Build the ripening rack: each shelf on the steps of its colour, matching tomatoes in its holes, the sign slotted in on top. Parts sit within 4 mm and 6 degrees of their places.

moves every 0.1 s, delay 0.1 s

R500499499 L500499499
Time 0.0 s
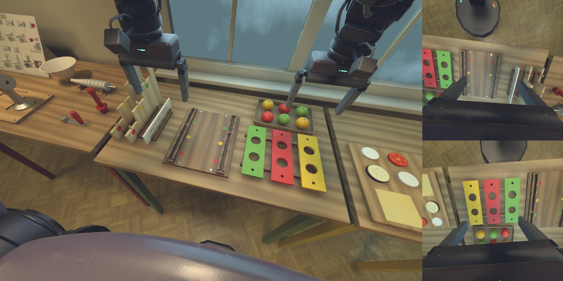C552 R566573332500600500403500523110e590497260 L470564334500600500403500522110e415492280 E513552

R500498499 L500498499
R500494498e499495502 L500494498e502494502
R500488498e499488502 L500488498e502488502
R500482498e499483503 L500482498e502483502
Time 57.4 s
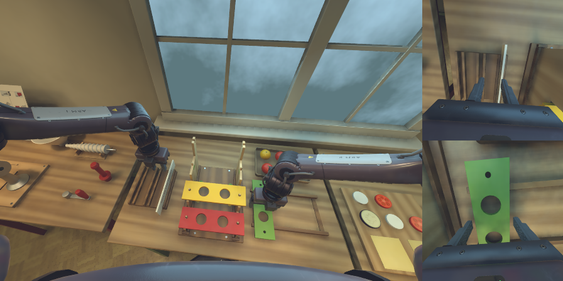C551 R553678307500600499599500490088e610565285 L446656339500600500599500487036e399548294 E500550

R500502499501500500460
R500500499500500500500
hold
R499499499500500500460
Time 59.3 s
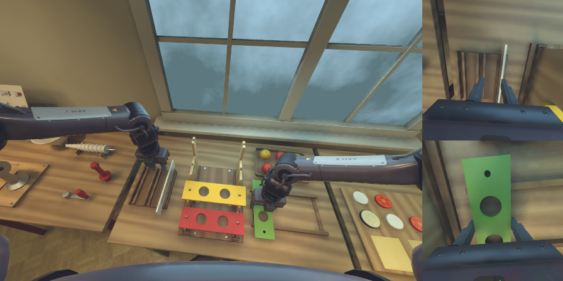C551 R553680307500600500599500489073e610566285 L446656339500600500599500487036e399548294 E500550

R500482499
R499468499500505500500e505484498
R497456499500510500500e507478497
R494452499500516500500
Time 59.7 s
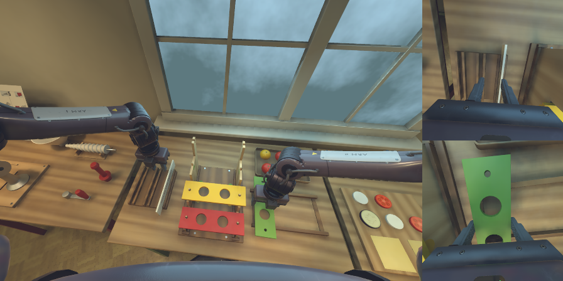C551 R552667307499600500598501481073e612560283 L445656339500600500599500487036e399548294 E500550

R491453500500521499500
R488457501500523499500
R485462503499523500500
R481468504499523500500
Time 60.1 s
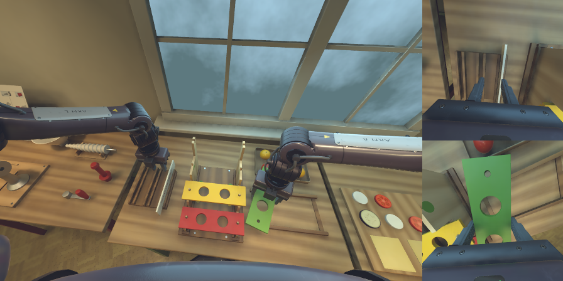C551 R547648308500600500586500449073e612554284 L446656339500600500599500487036e399548295 E500550

R478473506500523500500e480472519
R476478508500523500500e475466521
R474481510500523500500e474473519
R472486511500523500500e471482519
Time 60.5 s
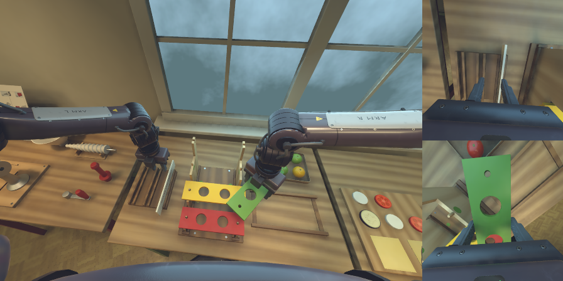C551 R538639311500600500566500425073e606545290 L446656339500600500599500487036e399548295 E500550

R471490513500523500500e468485519
R469493516500523500500e469490518
R469496518500523500500e469498517
R468499519500523500500e468501516
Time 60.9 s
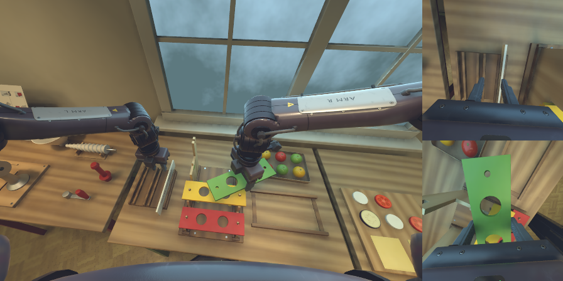C551 R523635319500600499532499405073e589538300 L446656339500600500599500487036e399548294 E500550

R467500520501522501500e464498514
R468501522501522500500e465499512
R471502523501521500500e466506511
R478503517500515500500e475508508
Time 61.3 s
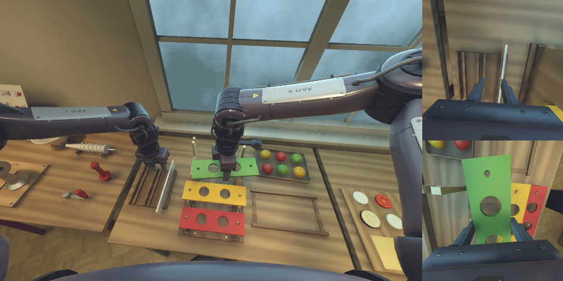C551 R511635328500600500502500400073e577537305 L446656339500600500599500487036e399548294 E500550

R487502511500509501500e485505504
R495500504e492503502
R501499500501501500500
hold
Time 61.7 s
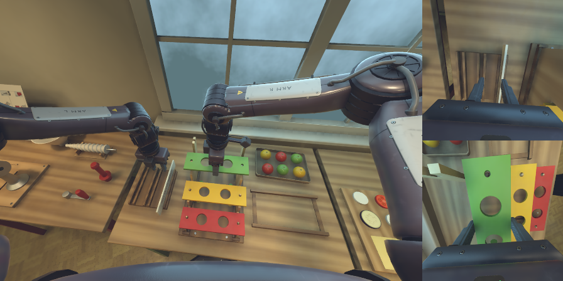C551 R505636332500600500490500401073e570540307 L446656338500600500599500487036e399548294 E500550

hold
hold
R500499499
R501500499
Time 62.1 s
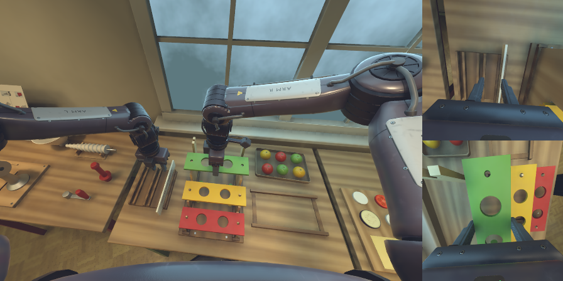C551 R505637332500600500490500401073e569540307 L446656338500600500599500487036e399548294 E500550

R501502500
R501504500
R501504500
R501504500
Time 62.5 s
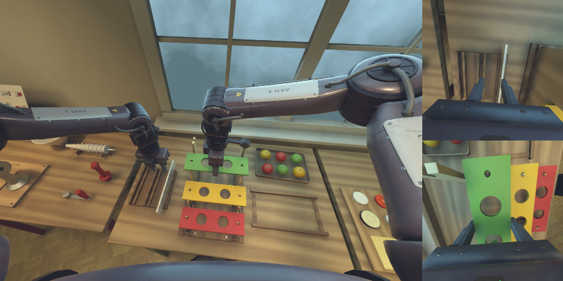C551 R505638333500600500490500401073e569540307 L446656338500600500599500487036e399548294 E500550

R501504499
R501504498
R501504498
R501504499
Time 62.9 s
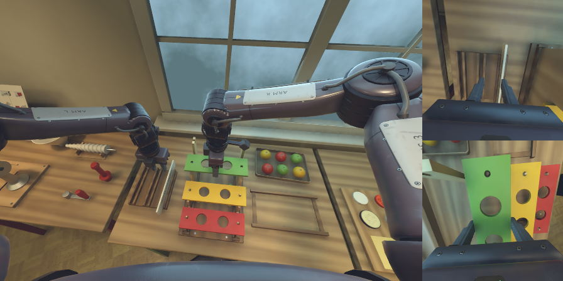C551 R505640333500600500490500401073e569542307 L446656338500600500599500487036e399548294 E500550

R501504499
R501504499
R501504498
R501504498
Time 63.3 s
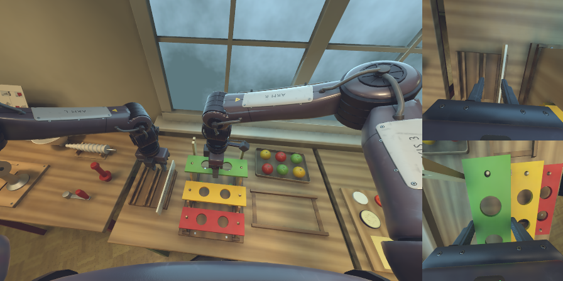C551 R505642333500600500490500401073e568543307 L446656338500600500599500487036e399548294 E500550

R501504499
R501503499
R501501499
hold
hold
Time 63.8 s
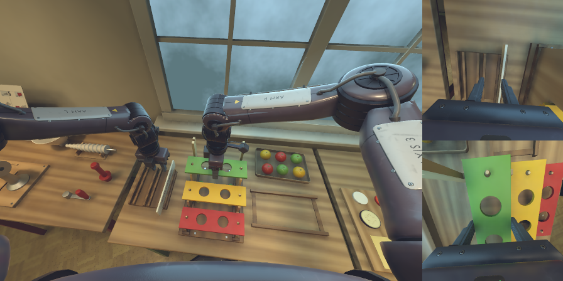C551 R505644333500600500490500401073e568544308 L446656339500600500599500487036e399548294 E500550

R501500499500500500515
hold
hold
hold
hold
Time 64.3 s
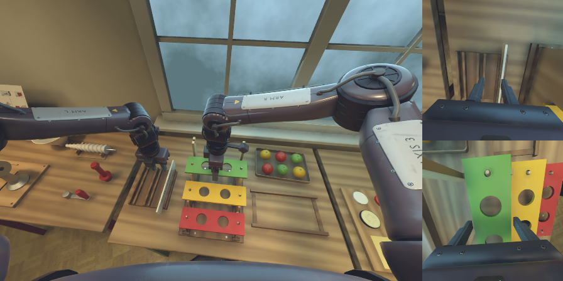C551 R505644333500600500490500401088e568544308 L446656339500600500599500487036e399548294 E500550

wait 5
R502499499
hold
R502499498
hold
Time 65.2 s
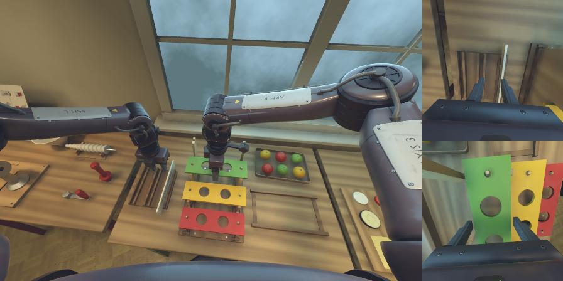C551 R506644333500600500490500401088e568544308 L446656338500600500599500487036e399548294 E500550

R501499499
R501498499
R501491499
R502483499
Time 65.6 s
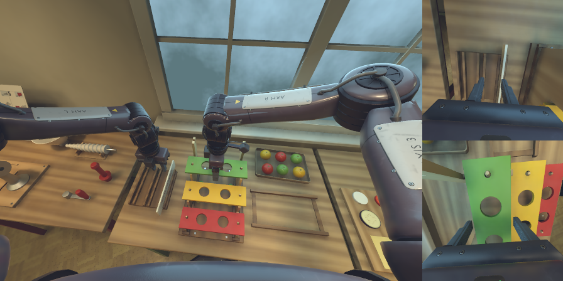C551 R506644333500600500490500401088e568544308 L446656338500600500599500487036e399548294 E500550

R506478501500498500500
R513478504500494500500
R526485512500486500500
R540493518500479500500e521488492
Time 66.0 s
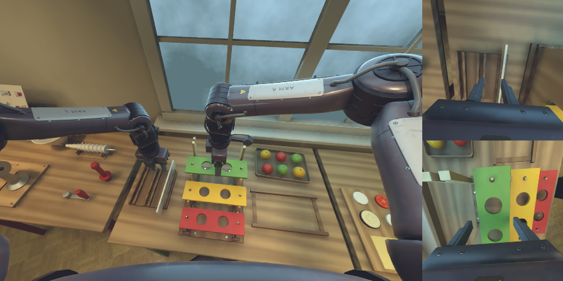C551 R510634335500600500497500400088e574538306 L446656338500600500599500487036e400548294 E500550

R548499521500475500500e523490491
R550503522500473500476e522493491
R550506521500472500500e519496492
R550509519500471500500
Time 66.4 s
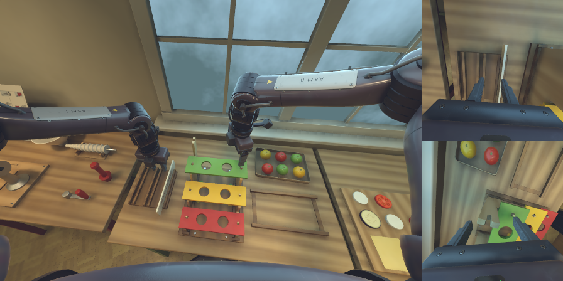C551 R530635345500600500535500406088e584534301 L446656338500600500599500487036e399548294 E500550

R549515516500469500500e517509495
R547522512500467500500e517517496
R542531508501466500500e516525497
R538538503501465500500e516533497
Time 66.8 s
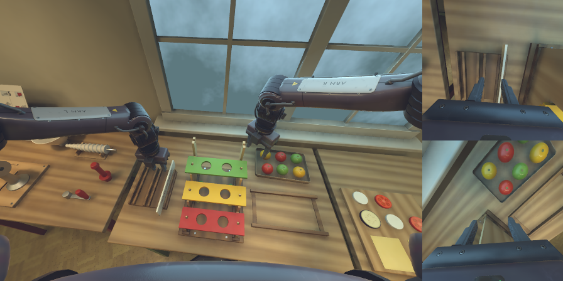C551 R551643352500600500575500434064e593540298 L446656338500600500599500487036e399548294 E500550

R534540499500465500500e511529498
R530539497500467500500e506524499
R521530497501474500500e503520499
R512518497501484500500e502514500
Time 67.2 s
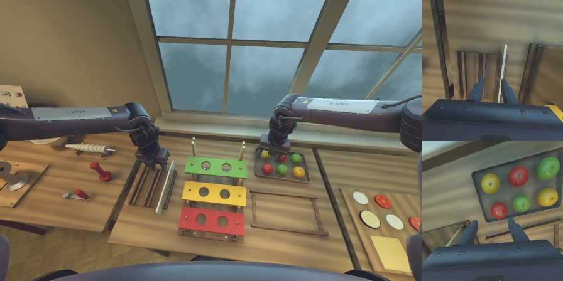C551 R564659352500600499597500474064e596550297 L445656338500600500599500487036e399548294 E500550

R505507498501492500500
hold
hold
hold
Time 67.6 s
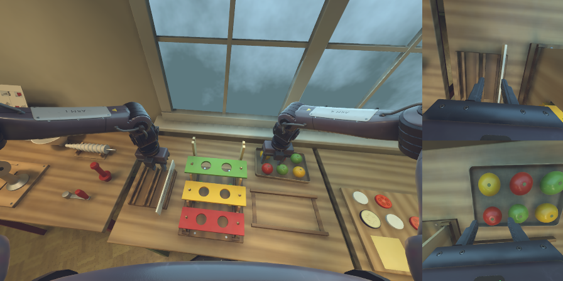C551 R568664352500600500599500490064e598552296 L446656338500600500599500487036e399548294 E500550

hold
hold
R499499499
hold
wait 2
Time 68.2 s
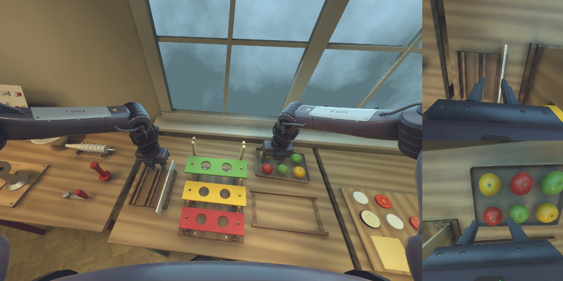C551 R568664352500600500599500490064e598552296 L446656338500600500599500487036e399548294 E500550

R499505497
R498510496
R499514496
R499517497
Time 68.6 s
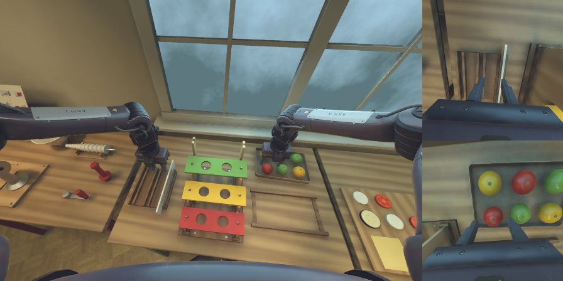C551 R567667351500600500599500489064e597554297 L446656338500600500599500487036e399548294 E500550

R499519498
R500518499
R500515499
R500511498500500500497
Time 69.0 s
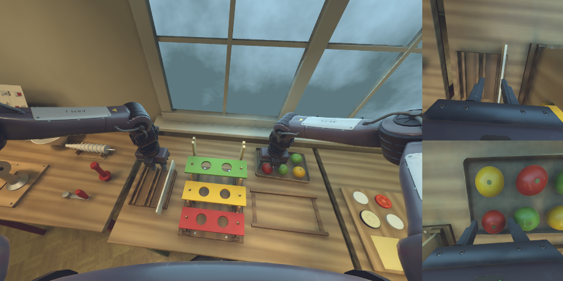C551 R567676351500600500599500489064e595559298 L446656338500600500599500487036e399548294 E500550

R500506498
R501502499
hold
R501499498500500500497
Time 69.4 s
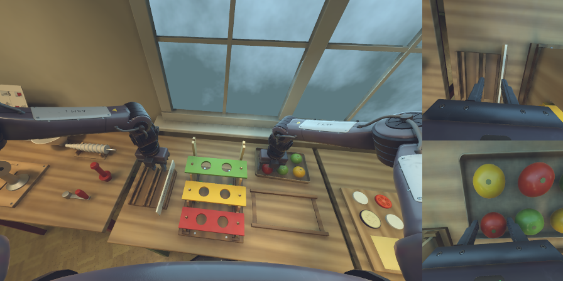C551 R567678351500600500599500490061e594561298 L446656338500600500599500487036e399548294 E500550

R500499499
R500499499500500499497
hold
R500499499500500500497
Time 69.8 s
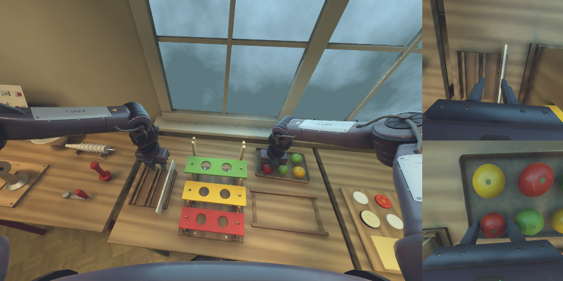C551 R567678351500600500599500490055e594561298 L446656338500600500599500487036e399548294 E500550

hold
R500499498500500500497
hold
R500498499500500500497
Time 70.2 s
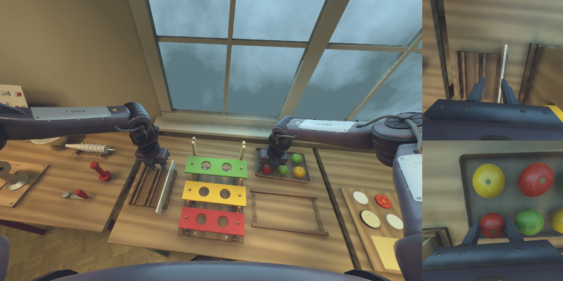C551 R567678351500600499599500490050e594561298 L446656338500600500599500487036e399548294 E500550

R500491499
R499483498
R498475495501500500497
R496470488
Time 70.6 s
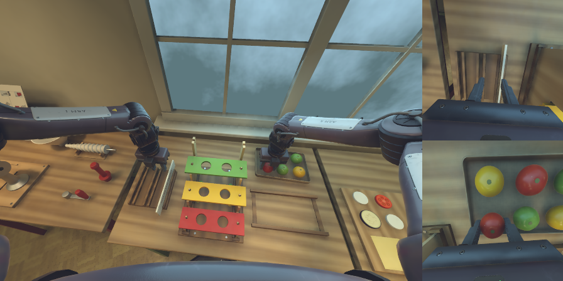C551 R567674350500600500599500490049e595559298 L446656338500600500599500487036e399548294 E500550

R490469476
R484472463e516482488
R480475457e515484488
R478477456e511489490
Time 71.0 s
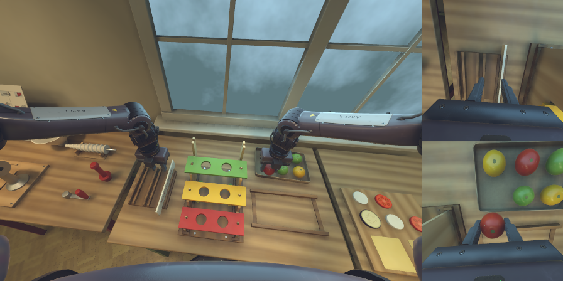C551 R562661338500600501599500490048e603550293 L445655338500600500599500487036e399548294 E500550

R476478456499499500500e507491493
R474480457
R471481459
R468482461
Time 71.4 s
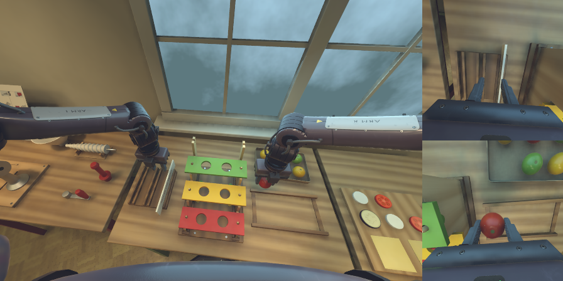C551 R549650317500600500600500490048e607546289 L445655339500600500599500487036e399548294 E500550

R464485463
R461488465
R458492468e469499523
R455497471e460500526
